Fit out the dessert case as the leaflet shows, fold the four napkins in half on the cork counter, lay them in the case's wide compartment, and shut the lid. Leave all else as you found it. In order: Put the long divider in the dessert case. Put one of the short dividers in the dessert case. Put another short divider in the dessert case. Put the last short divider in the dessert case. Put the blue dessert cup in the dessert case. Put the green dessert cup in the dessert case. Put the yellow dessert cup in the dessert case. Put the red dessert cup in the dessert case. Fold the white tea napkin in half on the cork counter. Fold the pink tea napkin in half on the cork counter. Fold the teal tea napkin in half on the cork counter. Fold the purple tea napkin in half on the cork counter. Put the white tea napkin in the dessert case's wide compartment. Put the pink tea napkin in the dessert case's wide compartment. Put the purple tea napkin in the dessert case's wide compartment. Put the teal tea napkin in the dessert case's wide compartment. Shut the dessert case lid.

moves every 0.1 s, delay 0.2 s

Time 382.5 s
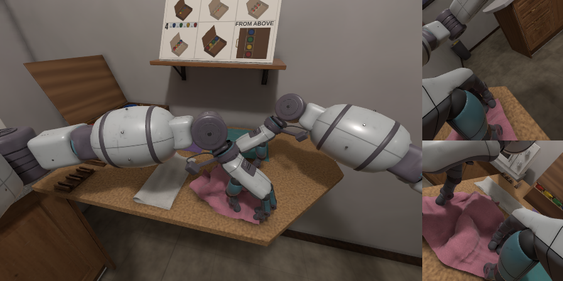C532 R530603367500600502400500502028t522535652i530583654m506583654e629564286 L524603323502600502407501535035t522469652i529413654m506414654e389557323 E510532

Rt500501500m500499500 Lm500501500
Ri500498500 Lt500497500i500504500m500502500
hold
Rt500503500i500496500m500499500 Lt500495499i500505499m500502499
Rt500507499i500494499m500498499 Lt500492498i500508498m500504499
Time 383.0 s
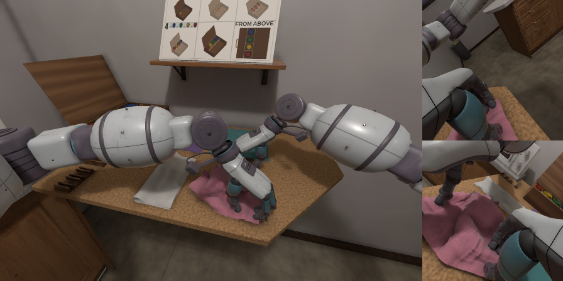C532 R530603367500600502400500502027t522536652i530583654m506582654e629564286 L524603323502600502406501535031t522467653i529414655m506416654e389557323 E510532

R501503501 L499502501
Rt500505499i500493499m500497500
Rt500503499 Lt500497500i500504500
R502503500t500503499i500494499m500498500 L500501501i500503500m500501500
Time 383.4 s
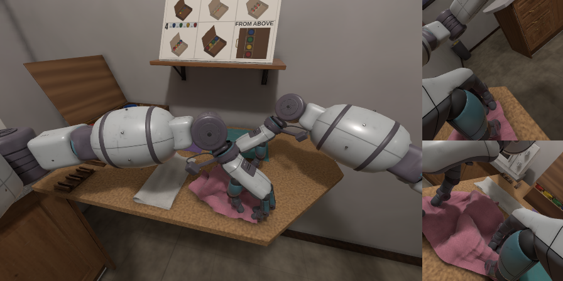C532 R530603367500600502400499502019t522542651i530581654m506581653e629564286 L524603323502600502406501535018t522459651i529421653m506420653e389557323 E510532

Ri500494499m500498500 Lt500498500m500502500
Rt500502500 Lt500498500i500504499m500503500
Rm500498500 Lt500498500
Rt500502500i500496499 Lt500498500i500504500m500502500
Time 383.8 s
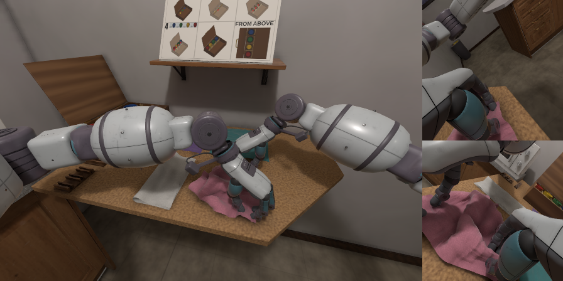C532 R530603367500600502400500502013t522545651i530577654m506578654e629564286 L524603323502600502407501535015t522457651i529422653m506421653e389557323 E510532

Rt500502500i500495499m500498500 Lt500498500i500504500m500502500
Rt500502500 Lt500498500
Rm500498500 Lt500497500i500504499m500502500
Rt500502500i500496499 Li500504499m500502500
Rm500498500 Lt500497499m500502500
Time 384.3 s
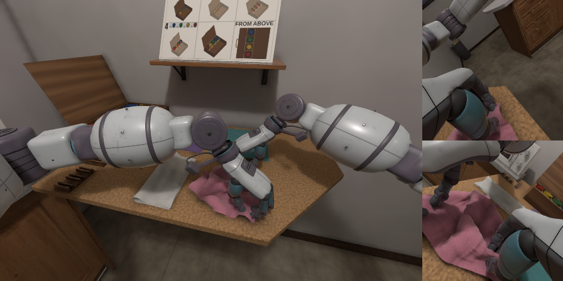C532 R530603367500600502400500502008t522547651i530575653m506576654e629564286 L524603323502600502407501535009t522454651i529425654m506424653e389557323 E510532

Rt500502500i500496500 Li500504499m500502500
Rm500498500 Lm500502500
Ri500495499 Lt500499500
Rt500502500m500498500
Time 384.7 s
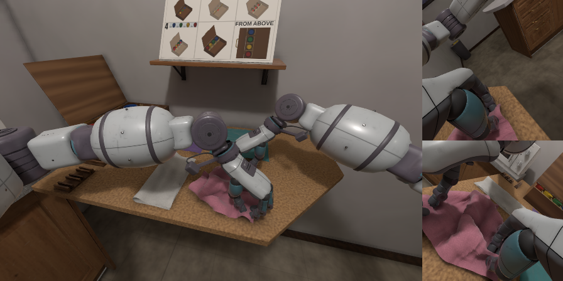C532 R530603367500600502400500502004t523549651i530574653m506574654e629564286 L524603323501600502407501535003t522451650i529428653m506427653e389557323 E510532

Ri500495499 Li500502500m500501500
Rm500498499 Lt500499500
Rt500502499i500496499 Li500502500m500501500
Ri500495499m500498500 Lt500498500i500503500m500502500
Rt500503499i500496499
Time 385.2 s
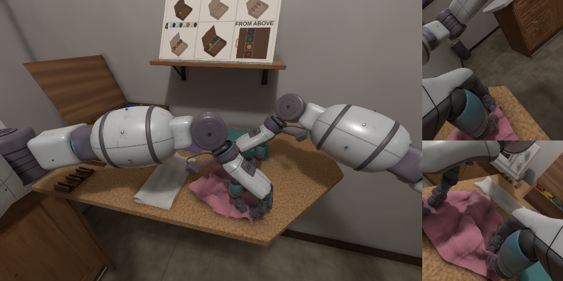C532 R530603367500600502400500502000t523550651i530571654m506571654e629564286 L524603323501600502407500535001t523450650i529430653m506428653e389557323 E510532

Li500503499
Lt500498500i500504499m500502500
Rm500498499
hold
Lt500497499i500504499m500502499
Ri500496499
hold
Lt500497499
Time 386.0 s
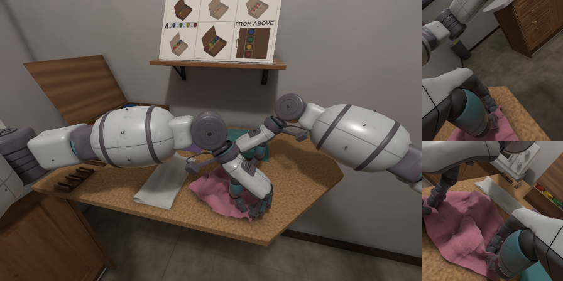C532 R530603367500600502400500502000t523551651i530570654m506569653e629564286 L524603323501600502407501535000t523448651i529431654m506432653e389557323 E510532

hold
Rt500503499
Rt500506499i500494498m500499500 Lt500494498i500506498m500501500
Lm500502500
Rt500507498i500493498m500498500 Lt500493498
Ri500492498 Li500507498
R502502500t500507497m500498499 L500501500
R502501500 L500499500t500493498m500501500
R502498500i499492497 L500497500m500502499
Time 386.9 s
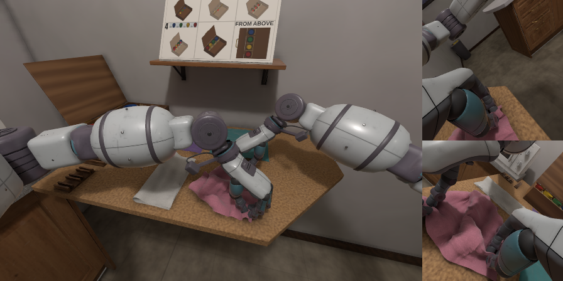C532 R530603367500600502400500502000t523552651i530570654m506567653e629564286 L524603323501600502407500535000t522448651i530431654m506434653e389557323 E510532

R501495500500501500500m500499500 L500494500i500507497
R501490501500502500500 L500490500500498500500t501493497i500507497
R502486501500504500500t501508498 L499486500499496501500m500501500
R503483501500505500500 L498483499499495501500
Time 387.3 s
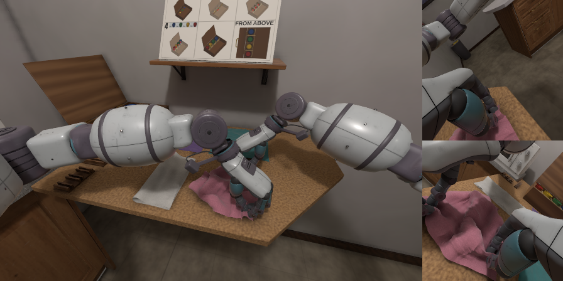C532 R530602367500600502400500502000t522552651i530569654m506566652e629564286 L524601323501600502407500536000t521447651i530432654m506435652e388556323 E510532

R503481502499507500500 L497480499499494501500t501494498
R503481502499507500500m500499500 L497481499499493500500
R502486502499505500500i500491497 L498486500499495500500t501505503i500498502m500500502
R501494501 L499494500t501503503i500500502e500493500
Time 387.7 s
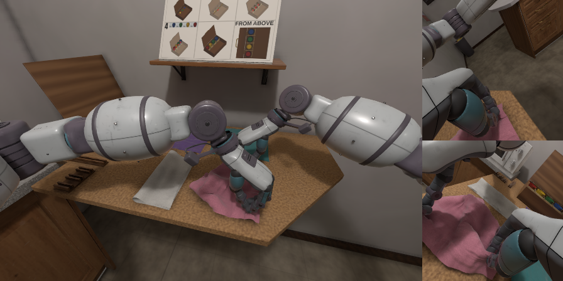C532 R531596368500600502400500508000t522552651i529569654m506566653e631561286 L523596323500600502405500530000t521446650i530434653m506435653e388553323 E510532

R500499501500501500500t501508497m500498499e501495500 Lt501502502i500502501
Lt501499500i499502499m500501500
Lt501492497i499506497m500503498
Lt502487496i499509497m500505498
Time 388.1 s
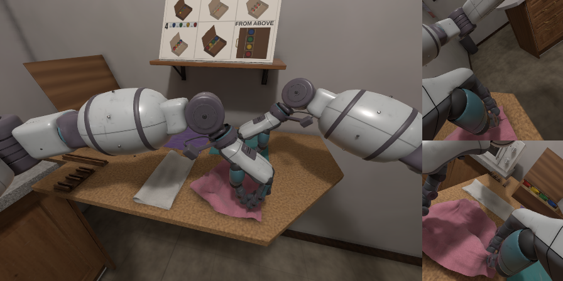C532 R532592368500600500401500514000t522552651i530569654m506566653e631559286 L523591323500600501403500525000t521450653i530433655m506435655e387550322 E510532

Lt501492497i500506498m500503499
Lt501496499i500504499m501500500
L500501501t500508501i501493501m500491501
L500502502500501500500t500523501i501474502m500480502
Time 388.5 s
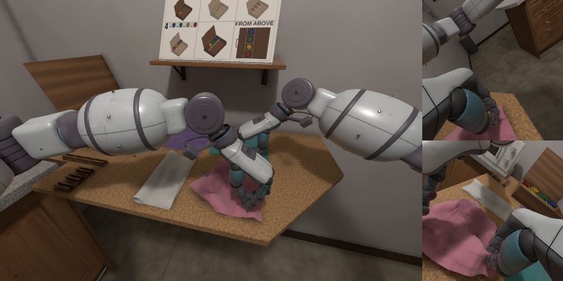C532 R532592368500600501401500514000t522552651i530569654m506566653e631558286 L523591323500600501403500525000t521447652i530434655m506437654e387550322 E510532

L500503502t500530501i500475501m499469502
L500504502501501500500t500525500i499483499m500477500
L500504502501501500500i499490498m500486498
L501504503m500495499
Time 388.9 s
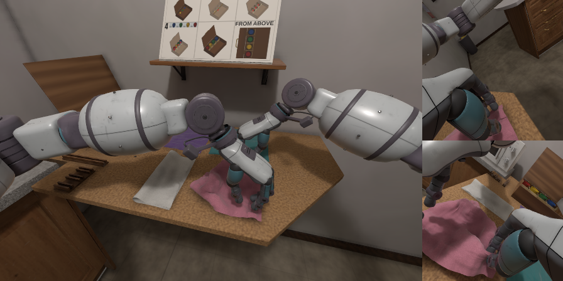C532 R532592368500600501401500514000t522552651i530569654m506566653e631558286 L523592323500600501403500526030t521466654i531414656m506418656e387550322 E510532

L501504503500501500500
L500504503
L500504502500501499500
L500504502500501499500
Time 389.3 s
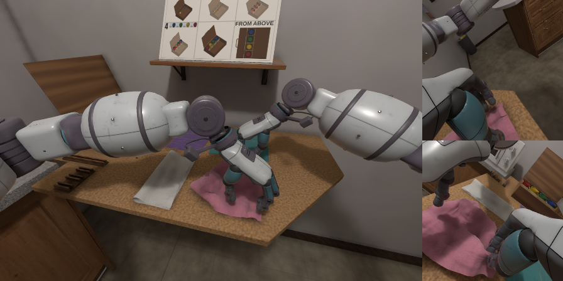C532 R532592368500600501401500514000t522552651i530569654m506566653e631558286 L523594324500600501404500527055t521480653i530404654m506404655e387551322 E510532

L500504503501502500500
L500504503
L500505502
L500506501
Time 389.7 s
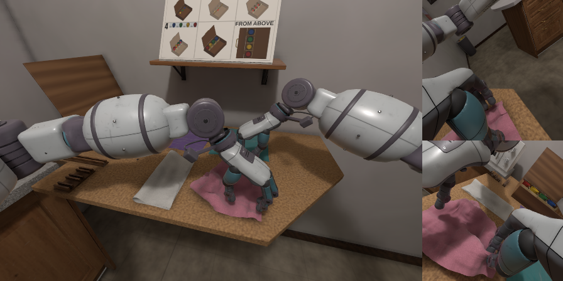C532 R532592368500600501401500514000t522552651i530569654m506566653e631558286 L523595325501600502404500529056t521480653i530404654m506404655e387553322 E510532

L500507500
L500508500
L500508500
L500508500
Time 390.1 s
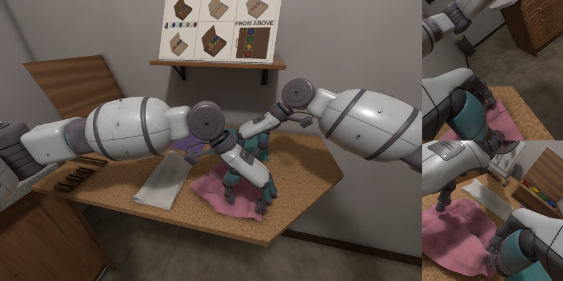C532 R532592368500600501401500514000t522552651i530569654m506566653e631558286 L523597326501600502404500529056t521480653i530404654m506404655e387554322 E510532

L500507500
L500506500
hold
hold
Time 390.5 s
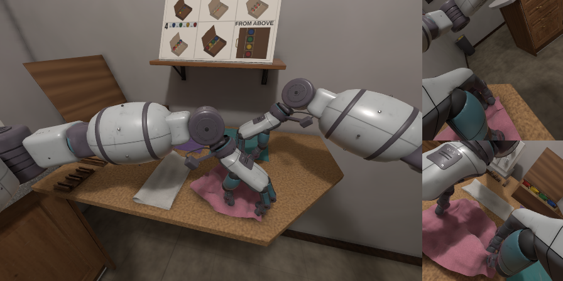C532 R532592368500600501401500514000t522552651i530569654m506566653e631558286 L523600326501600502404500529056t521480653i530404654m506404655e387556322 E510532

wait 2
L500502500
L500503500
L500504500
L500503500
